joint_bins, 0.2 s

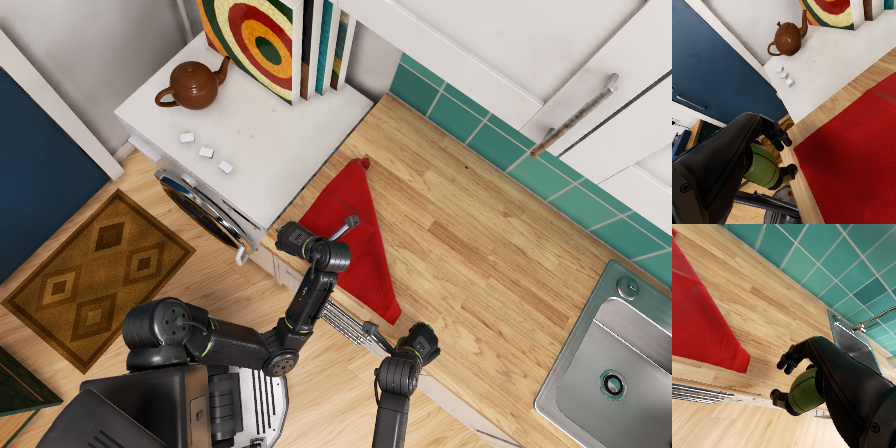R joints 93 1 -92 71 -113 62 -133, 560 131 1030, 0 -1 -100, 87 50 0, 31, tips 15 24 124, 23 70 126, 6 70 125, -10 40 66, -22 39 60. L joints 39 -16 35 114 -87 -115 53, 327 414 973, -3 1 -100, 68 -74 -3, 27, tips 15 -26 124, 24 -68 126, 6 -68 125, -10 -40 66, -21 -39 59. Torso joints 457. Camera 279 129 2083, 14 28 -95, 98 -14 10

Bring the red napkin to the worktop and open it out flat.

128 128 128 128 128 128 128 84 128 128 128 128 128 128 128 128 128 128 128 128 128 128 128 121 130 125 131 137 130 124 77 128 128 128 128 127 128 128 127 128 128 128 128 128 128 128 128
